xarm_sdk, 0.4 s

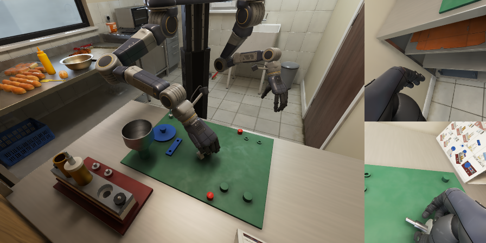R 517 -151 861, -10 30 -95, 95 30 0, 15, tips 15 26 125, 15 69 126, 6 43 71, -10 41 64, -21 39 59. L 302 269 833, -9 0 -100, -100 0 9, 96, tips 15 12 123, 21 -106 124, 4 -106 125, -13 -107 122, -28 -104 102. Base. Camera 898 -341 1321, -76 17 -63, 26 96 -6
right.set_servo_cartesian([516.6, -151.1, 860.8, -179.8, -18.7, 107.5])
right.set_gripper_position(136)
right.move_thumb(15.4, 25.6, 124.6)
right.move_index(15.4, 68.7, 125.9)
right.move_middle(6.2, 43.4, 71.2)
right.move_ring(-10.2, 40.9, 64.2)
right.move_little(-21.4, 39.1, 58.9)
left.set_servo_cartesian([302.2, 269.3, 832.6, 174.9, 0.0, -90.2])
left.set_gripper_position(850)
left.move_thumb(15.1, 12.0, 123.1)
left.move_index(21.1, -105.7, 124.2)
left.move_middle(4.0, -106.2, 125.3)
left.move_ring(-12.5, -106.9, 121.5)
left.move_little(-28.1, -104.4, 102.2)
base.move(0.0, 0.0, 0.0)

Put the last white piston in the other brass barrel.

right.set_servo_cartesian([516.1, -149.2, 861.5, -180.2, -3.5, 107.6])
right.set_gripper_position(135)
right.move_thumb(15.5, 25.8, 124.6)
right.move_index(15.3, 68.4, 125.9)
right.move_middle(6.3, 43.3, 73.7)
right.move_ring(-10.2, 39.7, 66.3)
right.move_little(-20.6, 38.6, 59.5)
left.set_servo_cartesian([302.3, 269.5, 832.5, 174.9, 0.1, -90.2])
